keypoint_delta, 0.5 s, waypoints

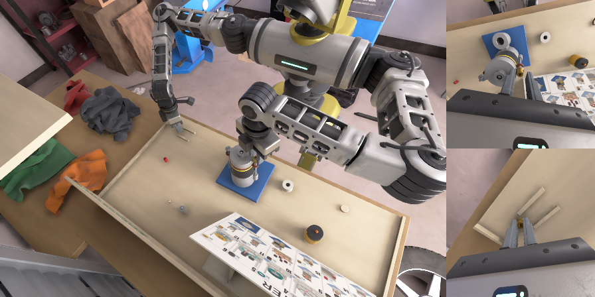R -267 717 586, 0 100 0, 40 0 -92, 12. L 33 538 322, 0 100 0, 56 0 -83, 22. Base. Camera 1586, -9 83 54, 99 11 0

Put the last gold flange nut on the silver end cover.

R500500500504500489495500511 L557494439499499499499499499 B500500500
